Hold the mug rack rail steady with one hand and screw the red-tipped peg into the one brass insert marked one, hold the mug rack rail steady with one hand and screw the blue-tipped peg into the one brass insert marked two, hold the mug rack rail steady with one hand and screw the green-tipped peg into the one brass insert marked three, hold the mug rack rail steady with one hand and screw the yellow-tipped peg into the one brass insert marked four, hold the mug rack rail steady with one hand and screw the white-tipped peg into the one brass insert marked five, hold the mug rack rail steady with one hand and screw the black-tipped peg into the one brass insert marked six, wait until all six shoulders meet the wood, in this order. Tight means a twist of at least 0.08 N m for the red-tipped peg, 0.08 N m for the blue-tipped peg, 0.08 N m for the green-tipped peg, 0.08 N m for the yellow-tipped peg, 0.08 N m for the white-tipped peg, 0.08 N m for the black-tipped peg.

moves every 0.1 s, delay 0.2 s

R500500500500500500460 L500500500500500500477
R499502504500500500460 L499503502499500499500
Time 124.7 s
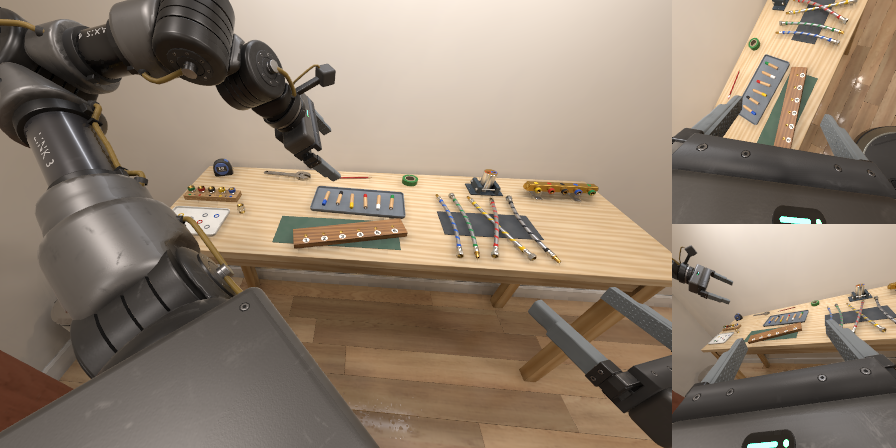C541 R570571293478510597597511521110e628592187 L496561375551573545515543411110e400518344

R497506510499500499460 L498508504498500497500e494519505
R495510517498500499460 L496513507497501495500e491529505
R493511520498500499460 L494515508497501495500e488536506
R493511521499500499460 L494516507496501494500e490541506
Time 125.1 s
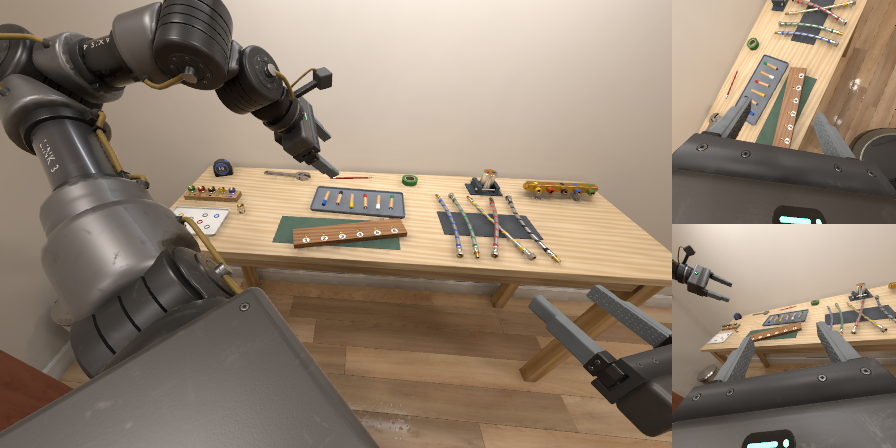C541 R569572296478511597597510521080e627593190 L495563376554573543516541410087e398522346

R493511520499500499460 L496515506496501494500e489534501
R493512521498501499460 L496516506496502494500e482517488
R493514524498501498470 L493519506496502493500e476499474
R492515526498500498500 L489521507495502491500e474490467
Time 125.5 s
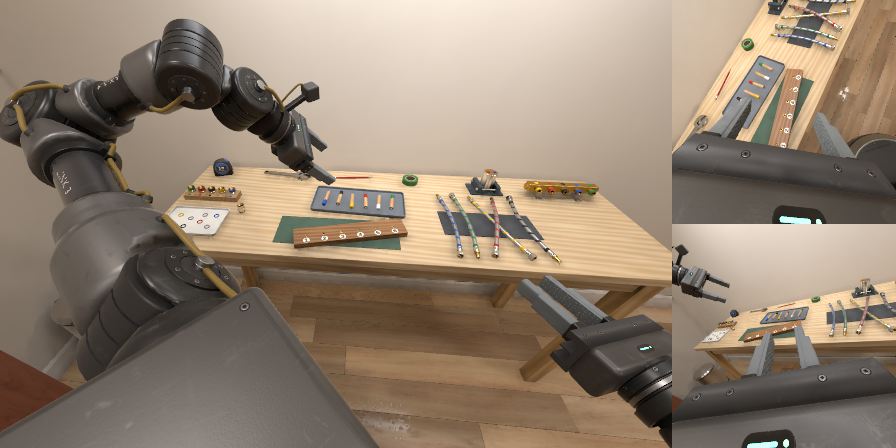C541 R566577305478514597597509521022e624598198 L493570379561570538518534408087e394537347

R490516529498500498500 L487522509495502490500e478489469
R488519536497501498500 L486528512494502488500
R487525544497501498500 L486536514492503487500
R485527548496500498500 L491541517491503490500
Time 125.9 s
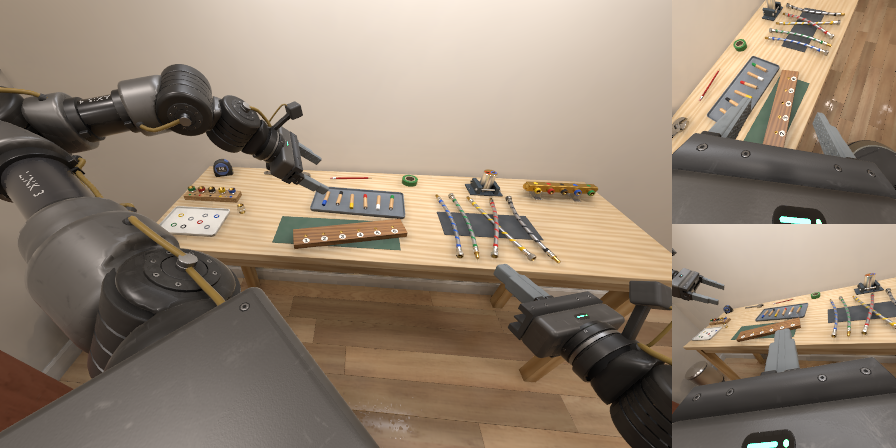C541 R563584317479518596598507520000e618603208 L489579383571564531519525405087e385536336

R485527548496500497500 L499543518491503495500
R486526547496501497500 L513542516491503502500
R487526546497501498500 L524538515492502508500
R486526546497500498500 L531536513493501512500
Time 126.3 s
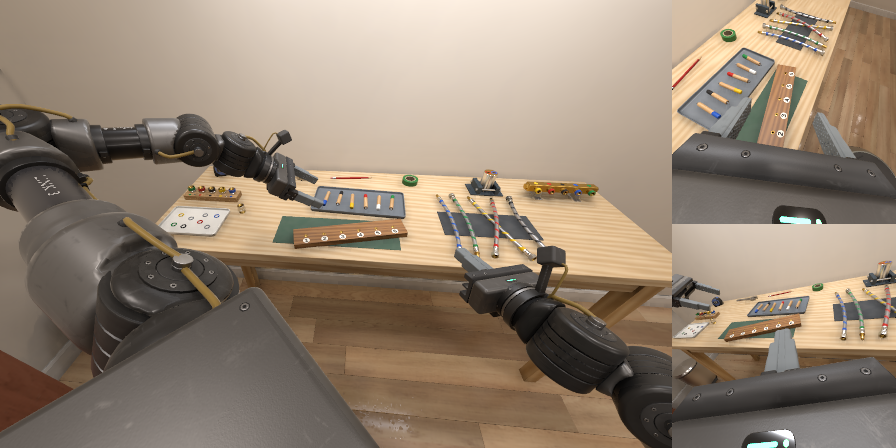C541 R557595337480524595598504520000e608608223 L487597390579559519516510402087e384540336

R486527546496500497500 L533535512494500514500
R486526547496501497500 L531534509495500513500
R487526546497501498500 L526531507495500511500
R488526543498500498500 L517523504497499507500
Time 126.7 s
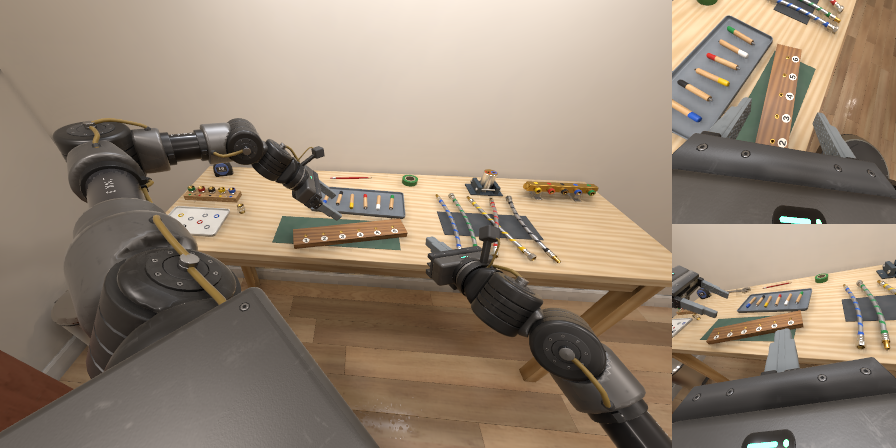C541 R551607357481530593598502519000e596607237 L500612395568573511513503401087e398551353

R490524539498500498500 L510515502
R493517529 L504507500500500501500
R495510518
R499505507
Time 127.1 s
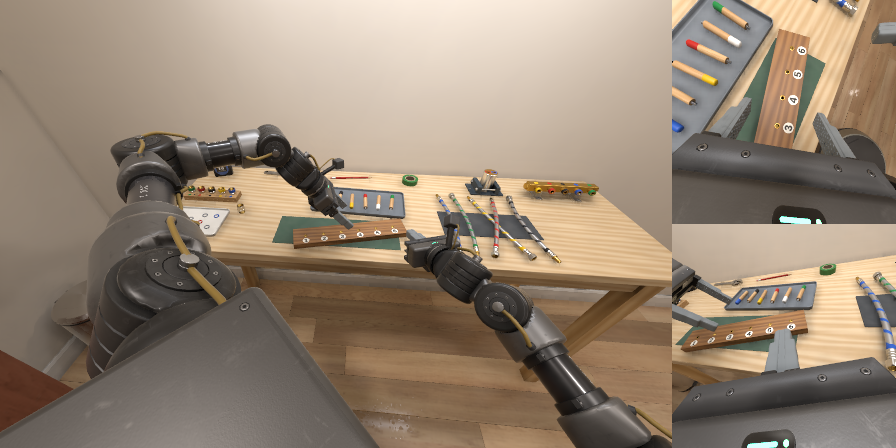C541 R546617373482534592598500519000e583602250 L507621397561578509514500401087e410560361

hold
R501499499
R500499500 L500500500
R500500500 L499501500
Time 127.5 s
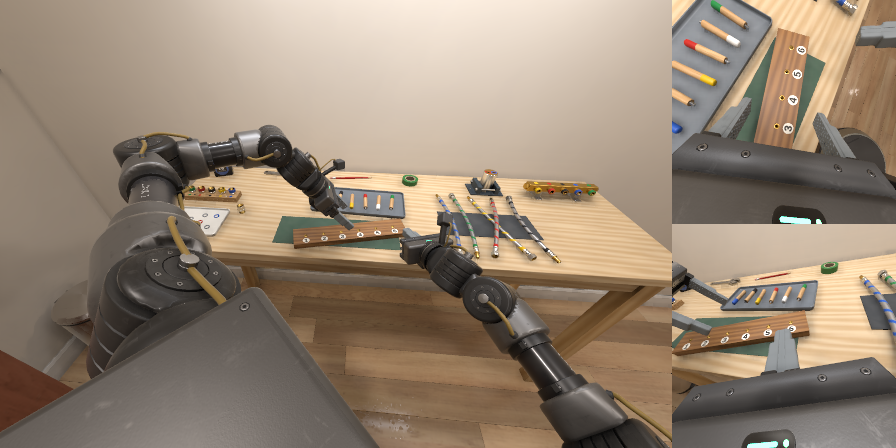C541 R545620378482534592598500519000e578601254 L507621397561579508513500401087e410561362

R500505500e499507500 L500506500e500505500
R500512500e499514500 L500512500e500513500
R500517500e499518500 L501516500e500517500
R500514500e500514500 L500514500e500514500
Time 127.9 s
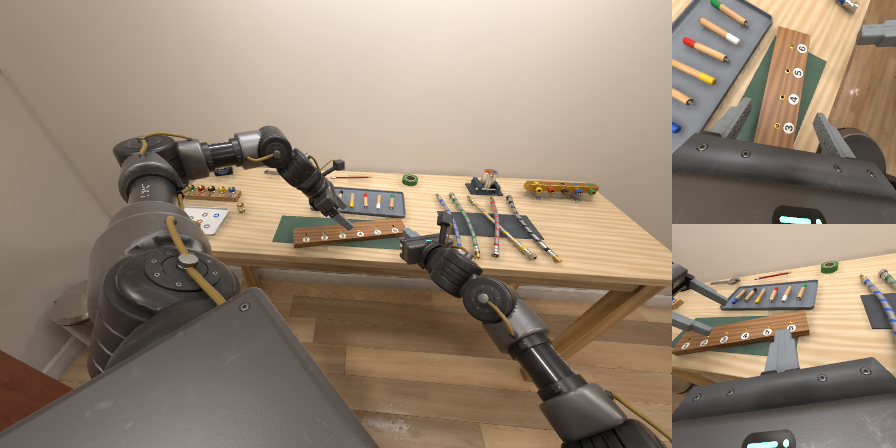C541 R545620378482534592598500519000e579600254 L507622397561579508513500401087e410560362

Re501507500
hold
hold
hold
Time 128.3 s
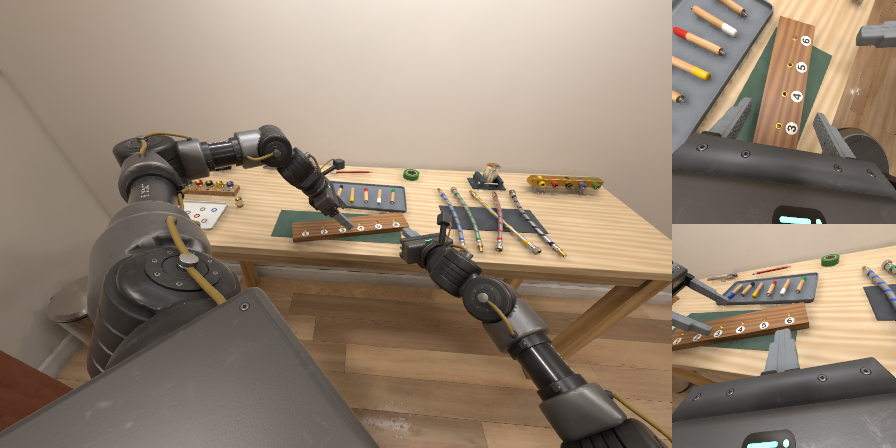C541 R545619378482534592598500519000e578601254 L507621397561579508513500401087e410561361

hold
L502504500
L504508500
L506513501500499501500
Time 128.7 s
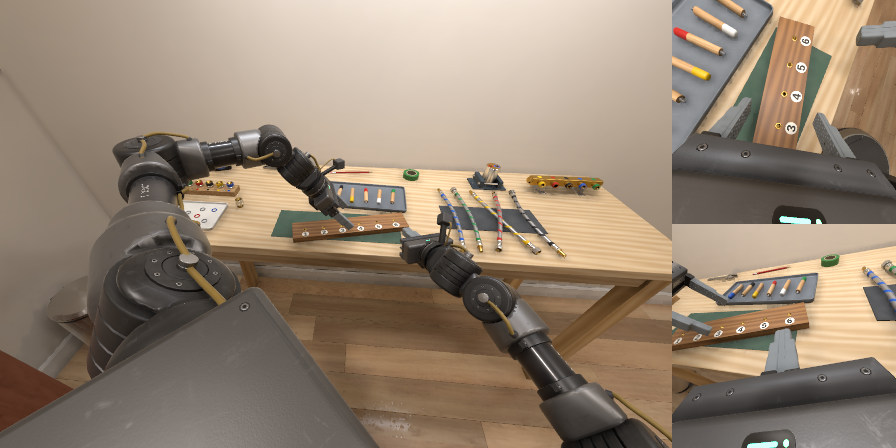C541 R545619378482534592598500519000e578601254 L507621397561579508513500401087e410561362

L507517502
L506518502
L504516500
L502511500
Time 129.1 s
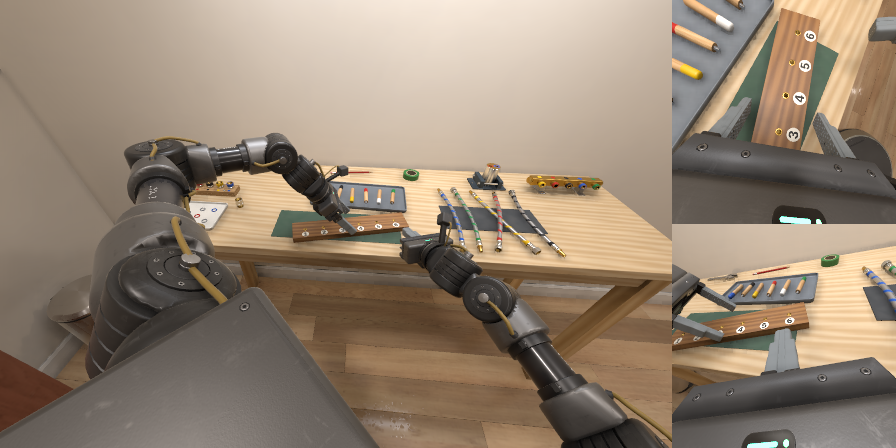C541 R545619378482534592598500519000e578601254 L510628398561579509514500401087e413563363

L501506500
hold
hold
L500500500500500500473
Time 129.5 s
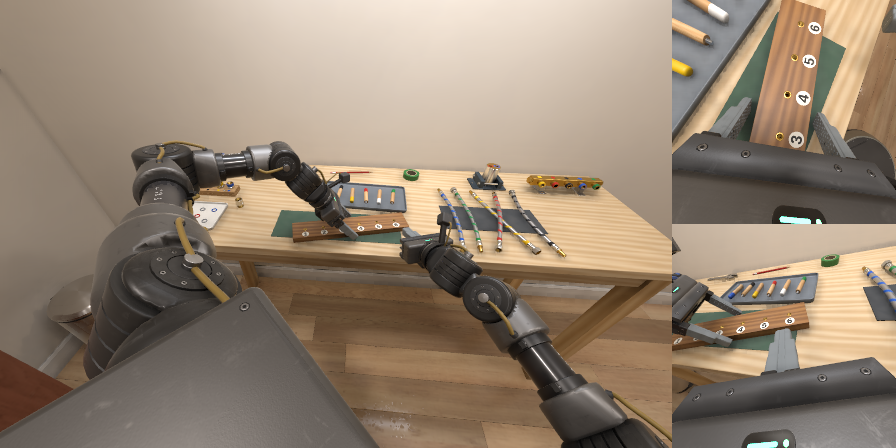C541 R545619378482534592598500519000e578601254 L510632398561579509514500401087e414565363

hold
hold
hold
hold
hold
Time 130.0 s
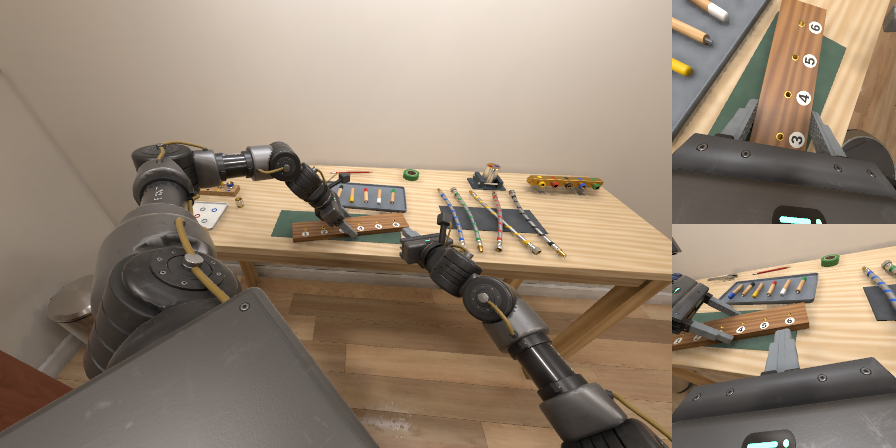C541 R545619378482534592598500519000e578601254 L510632398561579509514500401070e414565363

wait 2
L500498499
L500497499500501500500
L499495500500505500500
L498494500500509500500
L496495499500512499500
L495497499500515499500
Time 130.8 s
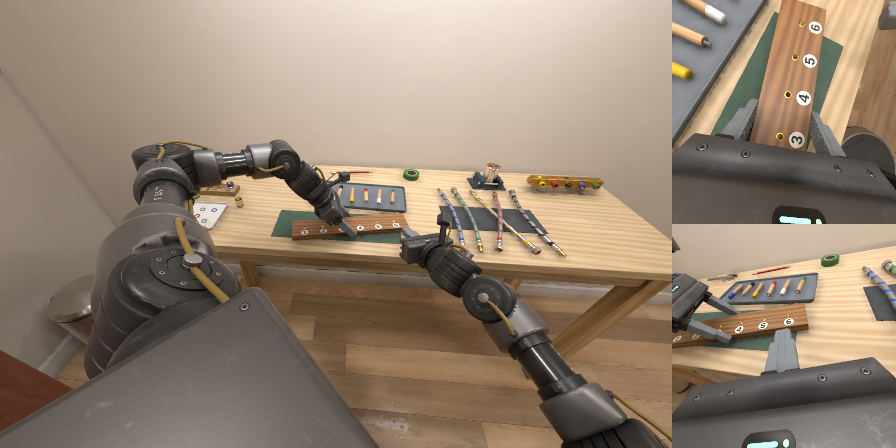C541 R545619378482534592598500519000e578601254 L510631398561579505509500400070e414565363

L494498500500516500500
L495499500500514500500
L497501500500510500500
L498503499501506500500
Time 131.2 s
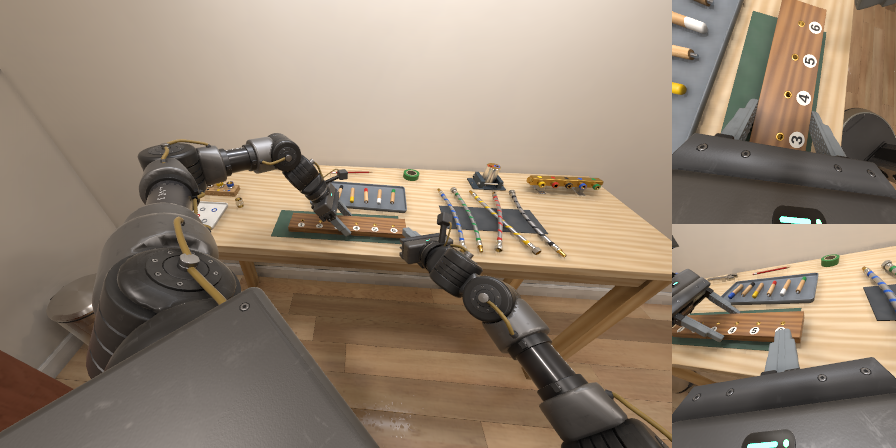C541 R545619378482534592598500519000e578601254 L508630398561579492487500401070e417566365

L499502499
L499502499500500500517
L500501500
hold
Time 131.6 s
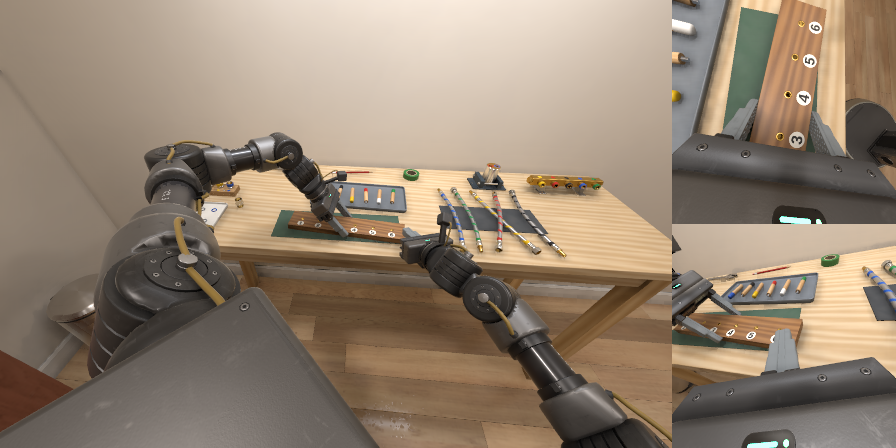C541 R545619378482534592598500519000e578601254 L507632397560579488479500402070e419567365

hold
L500499499
L500494499
L499487500
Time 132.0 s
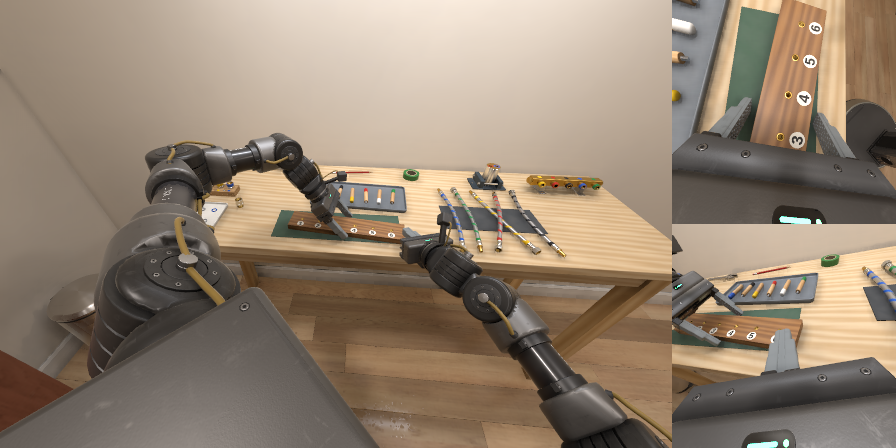C541 R545619378482534592598500519000e578601254 L507632398560579487480500402087e419567366

L497478501
L496472500
L496475500
L497483500
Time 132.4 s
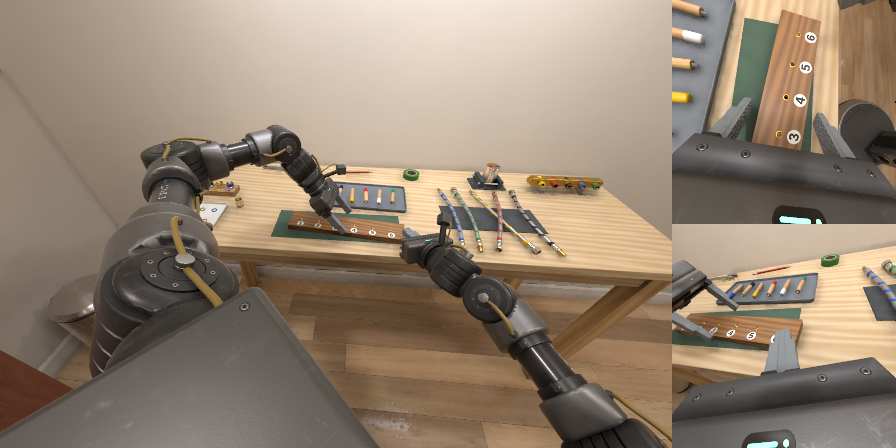C541 R545619378482534592598500519000e578601254 L507627398560579488480500402087e418565365

L499492500
L500497500
hold
hold
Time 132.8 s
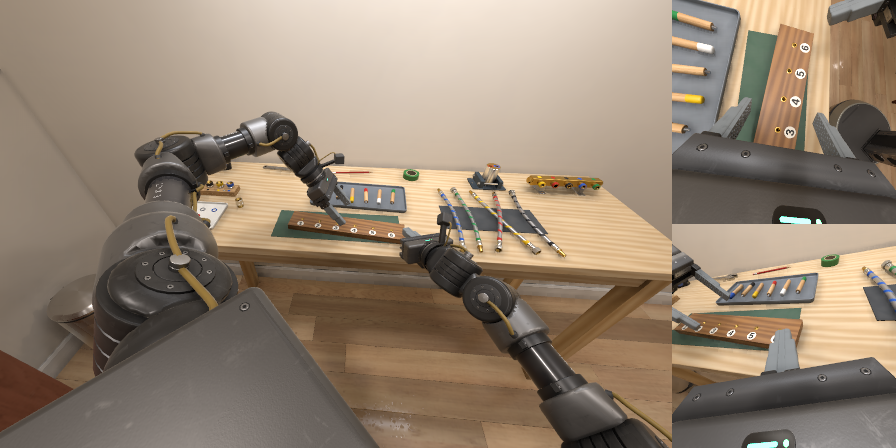C541 R545619378482534592598500519000e578601254 L505619398560579488480500402087e417563365

L500500500486482503460
L500500500472464506460
L501500500467456507460
L501500500467456507460
L500500499466456506464
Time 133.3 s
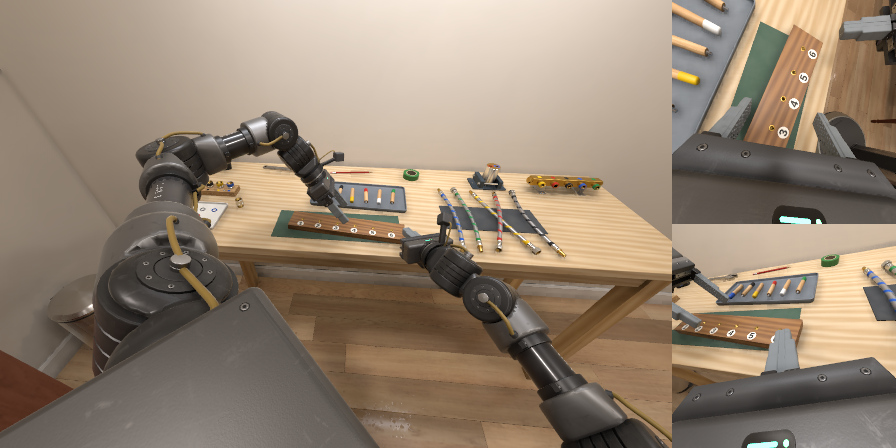C541 R545619378482534592598500519000e578601254 L505619398560579487506480402081e418563365

L500499499466456506500
L500500499466455507500e499497500
L500500500467456507500
L500499500466455507500
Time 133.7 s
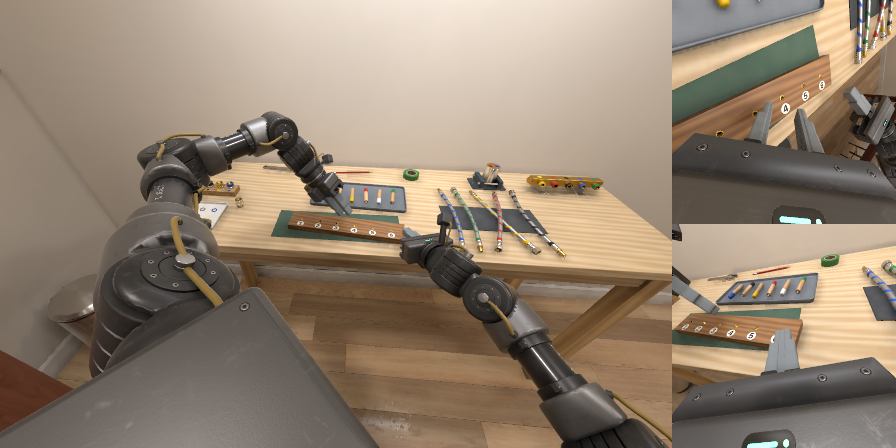C541 R545619378482534592598500519000e578601254 L505619398560579487563443446031e418564365

L500500500466455507500
L500500500466455507500
L500500499466456506500
L500499499466455506500
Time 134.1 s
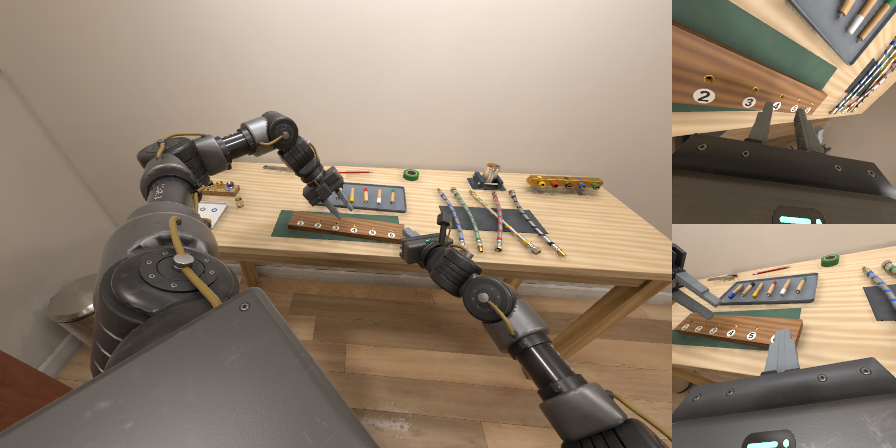C541 R545619378482534592598500519000e578601254 L505619398560579487579444526031e418564365

L500500500466455507500
L500500500466456507500
L501500500466456507500
L500500500466455507500
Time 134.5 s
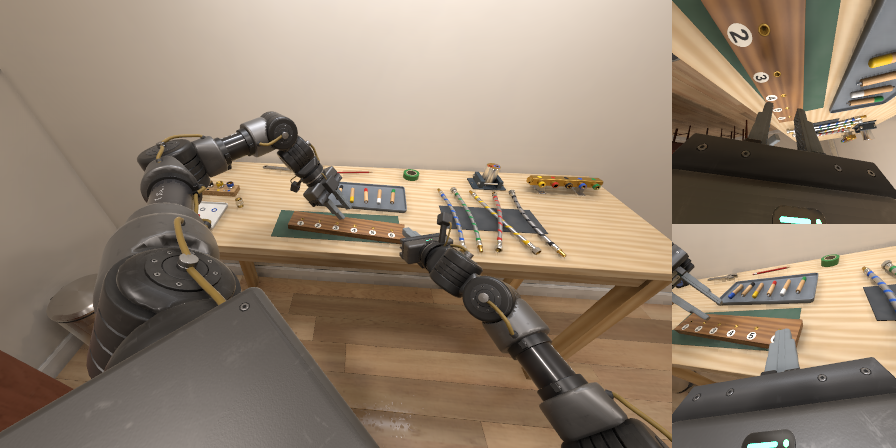C541 R545619378482534592598500519000e579601254 L505619398560579488544481588031e418565365

L500499500469458506500
L501499502480472505500
L503499505492486504500
R501500500 L507500511499490505500
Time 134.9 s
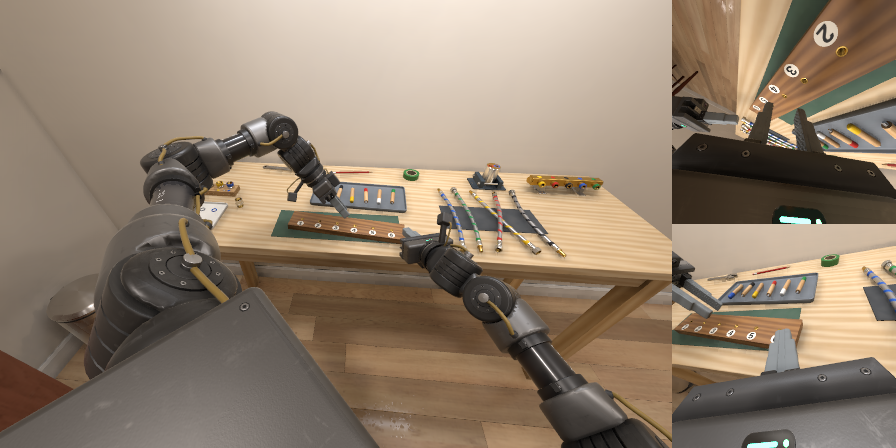C541 R545619378482534592598500519000e578601254 L505619398560579488481529594031e418566365

L509500515501488507500e514500505
L510499518502485508500e518497508
L510498520502484508500e519494508
L511498519502484508500e521493508
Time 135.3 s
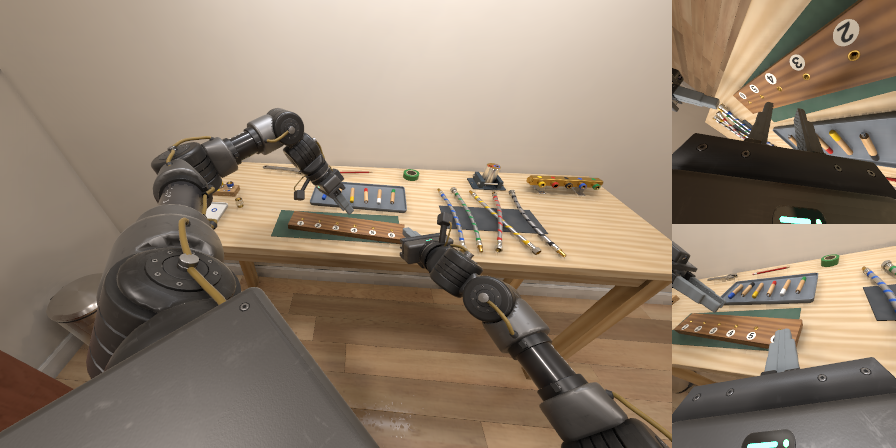C541 R545619378482534592598500519000e578601254 L508619402556583494460532586031e423567367

L511497520503484507500e522494508
L511497519503483507500e523495507
L510497519503483507500e523493506
L510496520504483506500e523490506
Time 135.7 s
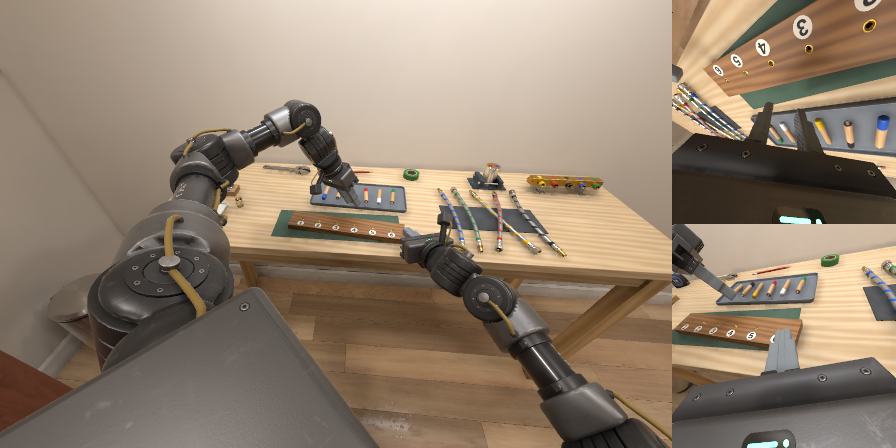C541 R545619378482534592598500519000e578601254 L512618411545589509438524574031e432564371

L510496520505483505500e524490506
L511496519505483505500e525489505
L510497519505483505500e526490504
L510498520506483504500e528488504
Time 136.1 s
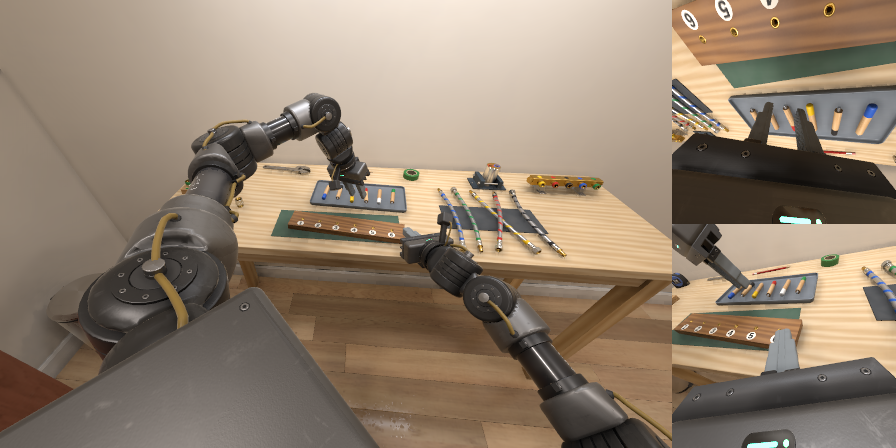C541 R545619378482534592598500519000e578601254 L517617419534591524419515557031e442561373

L510499519506483504500e529489503
L509500520506483503500e530490503
L509502519507483502500
L508506518507484502500
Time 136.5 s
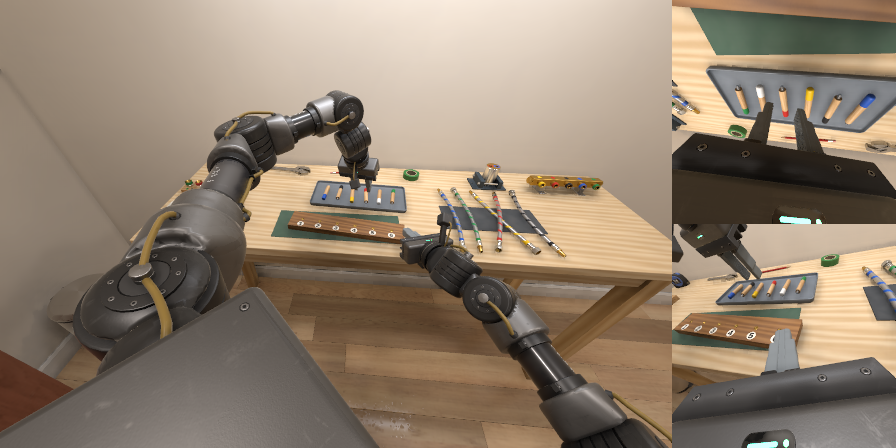C541 R545619378482534592598500519000e578601254 L521616428520590538407506536031e454556375

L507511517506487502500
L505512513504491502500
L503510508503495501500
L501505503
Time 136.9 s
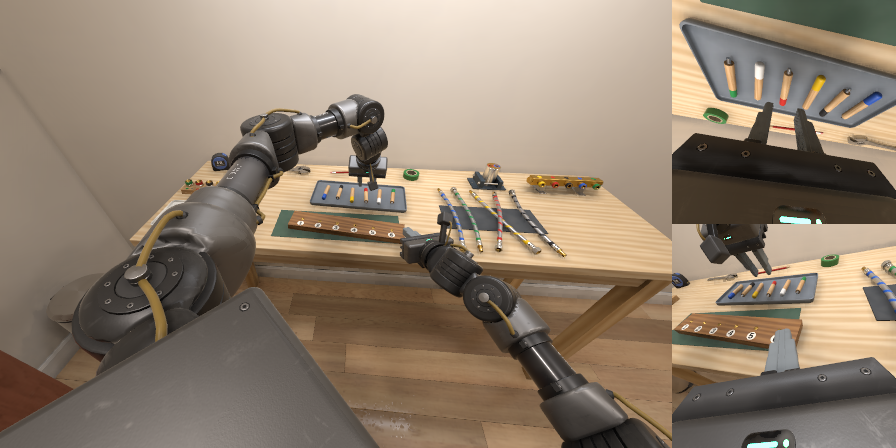C541 R545619378482534592598500519000e578601254 L525618436507587549401501514031e466556375

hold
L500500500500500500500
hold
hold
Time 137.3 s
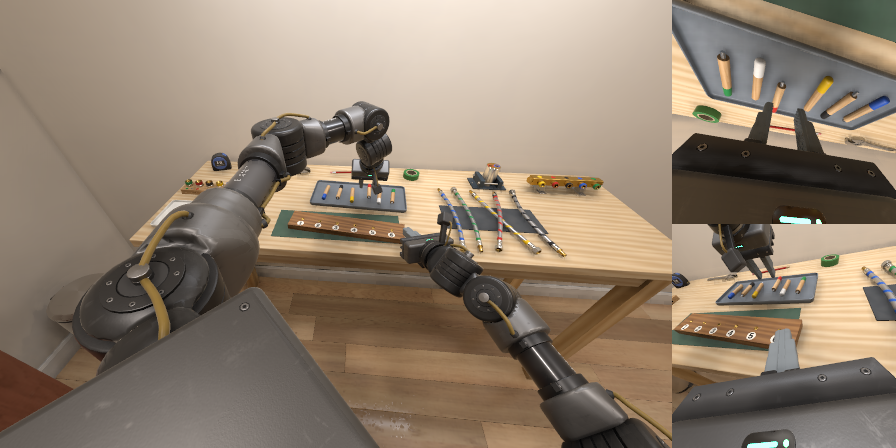C541 R545619378482534592598500519000e579601254 L526621438504586551400499509031e469557374

L502499503
L503499507500502500500
L506499511500503499500
L506500513500503499500
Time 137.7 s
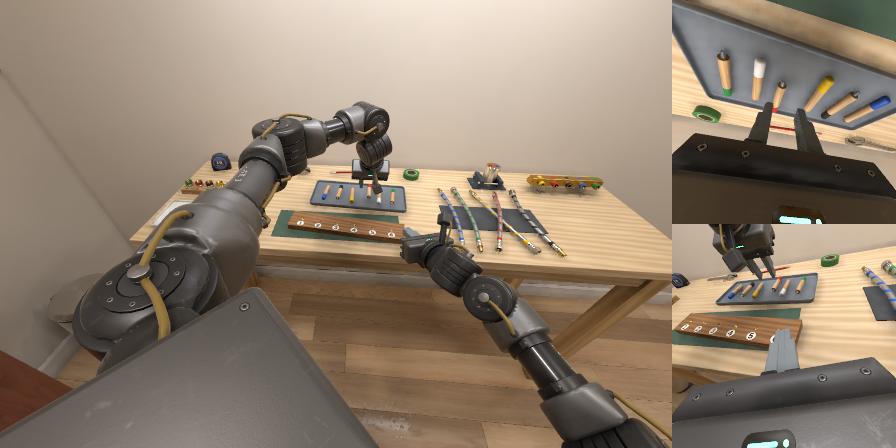C541 R545619378482534592598500519000e579601254 L526621439504586551400499509031e470557374

L506500512500502500500
L504500508500502500500
L502499504
hold
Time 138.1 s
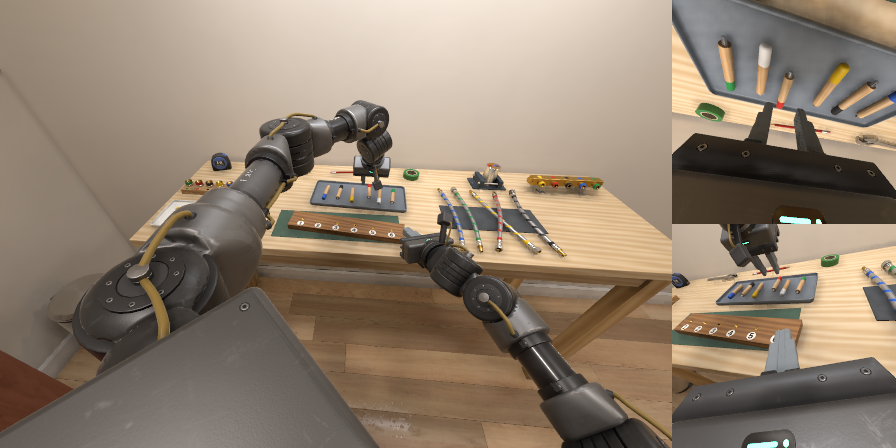C541 R545619378482534592598500519000e579601254 L528621443507586551401500513031e474557373

hold
L501500500
hold
hold
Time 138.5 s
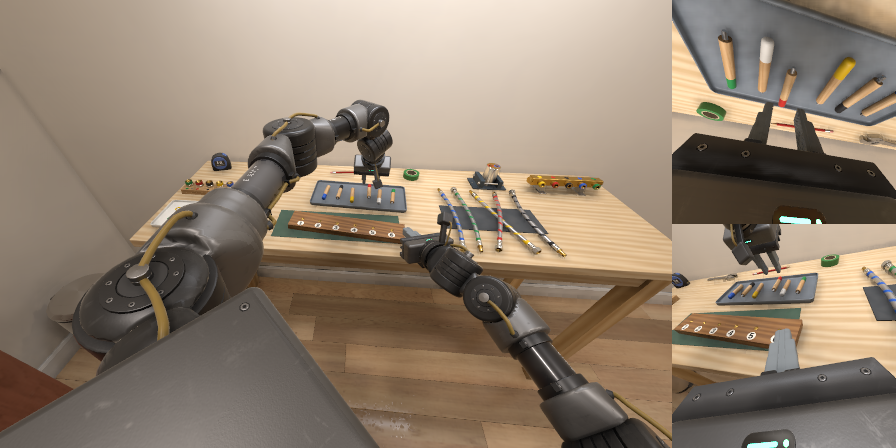C541 R545619378482534592598500519000e579601254 L529621445508586551401500514031e475557373

hold
Re503495501
Re506491502
R500500500e507489503
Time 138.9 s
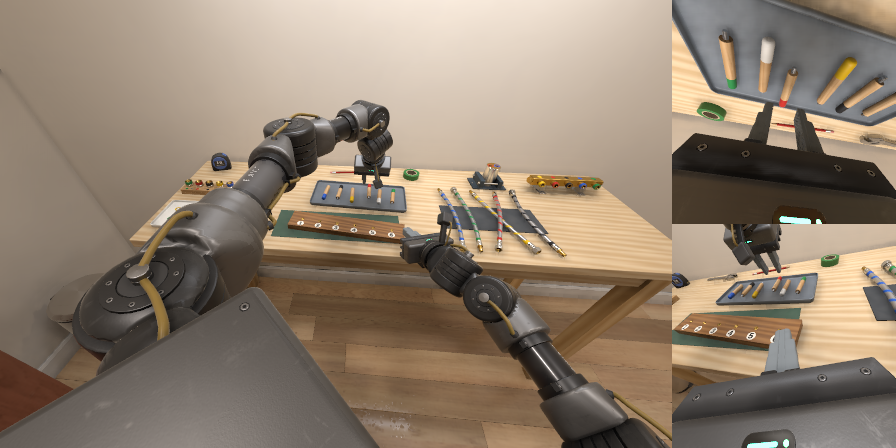C541 R545619378482534592598500519000e578601254 L529621445507586551401500514031e475557373

R500503502e502493503 L500504501
R499506505 L500508502
R498513508 L500515504
R498518511499500500500 L500519505
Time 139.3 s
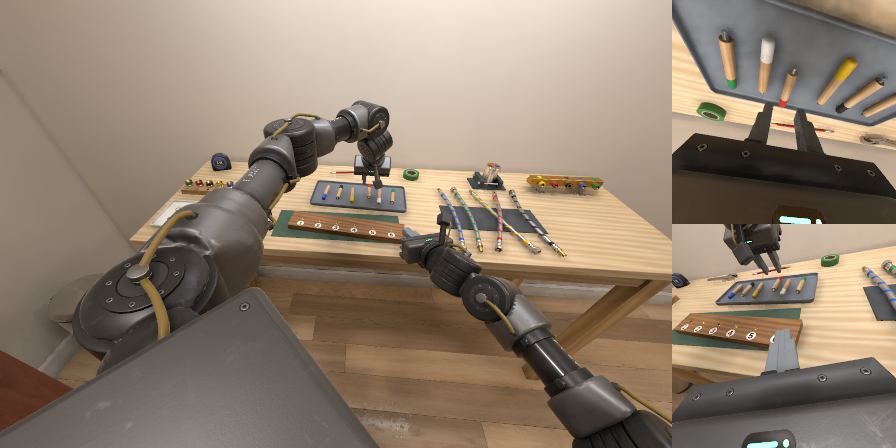C541 R545619379482534592598500519000e580597255 L529621445508586551401500514031e476557373

R499518509 L501518505
R498513505 L501514503
R499509502 L500508501
R500507500 L500504500
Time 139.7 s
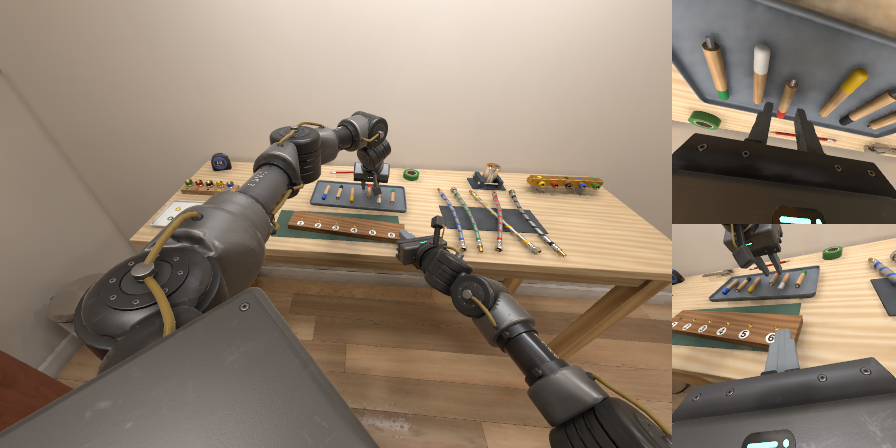C541 R545626383482535592598500519000e575597258 L529629447507586551401500514031e478561372

L500503501
hold
hold
L500500501500500500480
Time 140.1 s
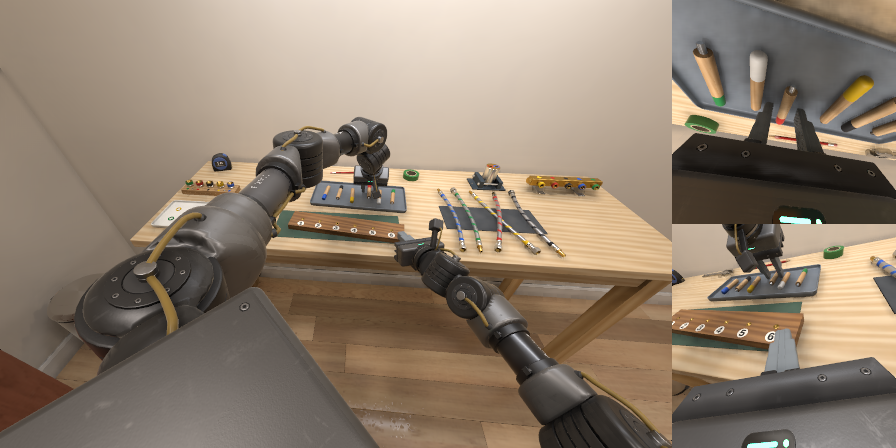C541 R544627384482533593598500519000e573598259 L529631448508586551401500514031e479563373

hold
hold
hold
L501500500
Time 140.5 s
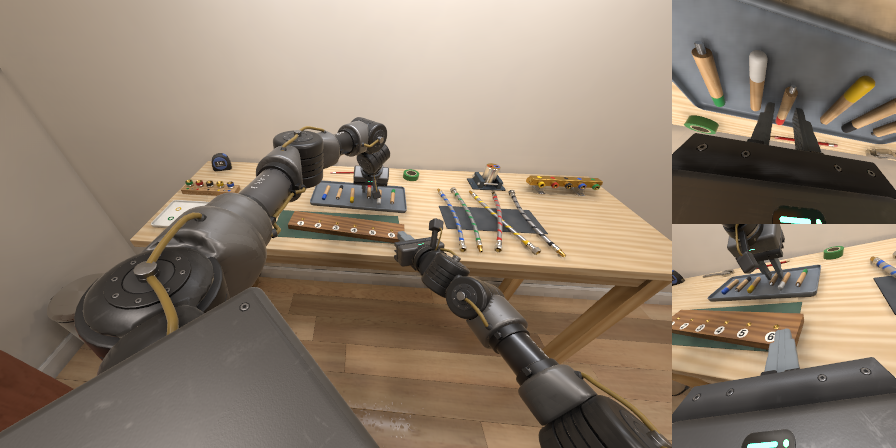C541 R544627384482533593598500519000e573598259 L529631448508586551401500514019e479563373

L500493495
L499483488500500501497
L497479481
L497481476500501501500
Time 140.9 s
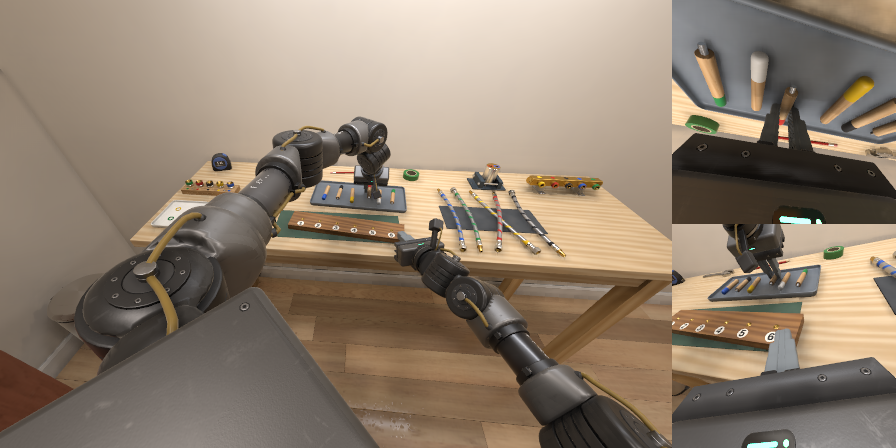C541 R544627384482533593598500519000e573598259 L529630447508586551401500514013e478562373

L498488482501515509500
L500497493502533520500e497487501
L500502500502542526500e503488501
L501501501503545527500
